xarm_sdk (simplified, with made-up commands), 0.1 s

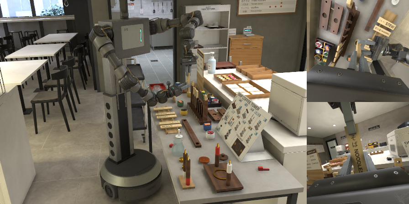R 514 162 260, 45 83 33, 88 -47 0, 35. L 517 167 338, 0 1 -100, -47 -88 -1, 8. Base. Camera 1722 -1397 855, -66 66 -35, 71 70 -3
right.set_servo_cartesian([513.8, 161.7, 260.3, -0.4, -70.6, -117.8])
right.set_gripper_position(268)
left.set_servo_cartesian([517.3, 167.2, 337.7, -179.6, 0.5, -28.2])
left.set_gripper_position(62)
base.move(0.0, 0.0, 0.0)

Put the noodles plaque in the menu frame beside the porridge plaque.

right.set_servo_cartesian([514.0, 161.9, 260.4, -0.4, -70.7, -117.7])
right.set_gripper_position(358)
left.set_servo_cartesian([517.0, 167.1, 337.9, -179.7, 0.5, -28.2])
left.set_gripper_position(0)
base.move(-0.1, 0.0, 0.0)
